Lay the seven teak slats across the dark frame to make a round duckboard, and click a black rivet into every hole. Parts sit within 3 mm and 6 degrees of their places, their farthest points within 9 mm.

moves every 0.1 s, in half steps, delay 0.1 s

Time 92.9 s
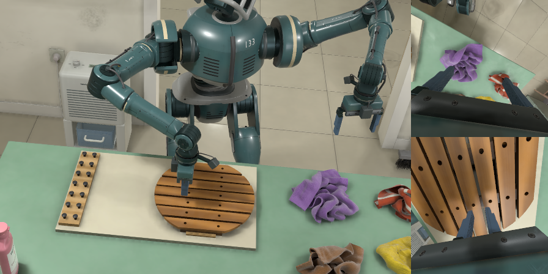C541 R498843585500600499493499400027e432768622 L634802615500600499598501519110e652737687

R402502555
R402502555
R403502552
R403500552
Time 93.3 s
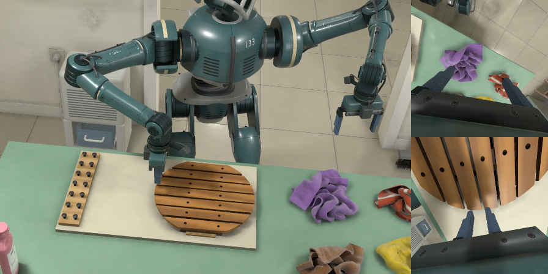C541 R477843597501600499493499400027e414772640 L634802615500600499598501519110e652737687

R402500555501502502500
R402502555
R404502554
R404502554
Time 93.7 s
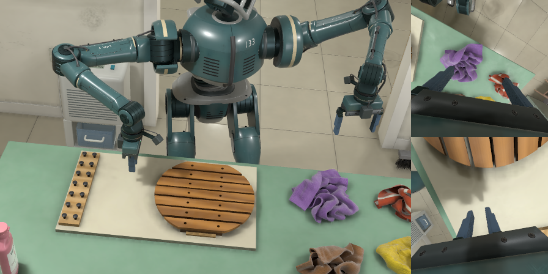C541 R456843609500600499492499400027e402779664 L634802615500600499598501519110e652737687

R401502553e484548619
R404502554
R411502550
R432502538
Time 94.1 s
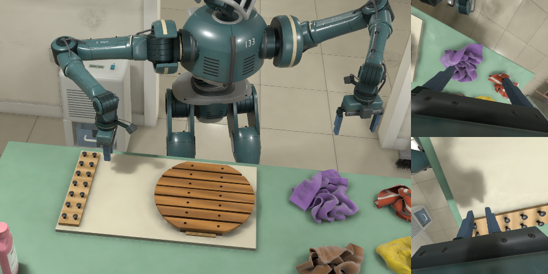C541 R436844621500600499492499400027e400789689 L634802615500600499598501519110e652737687

R456500524
R478500510
R493500504
hold
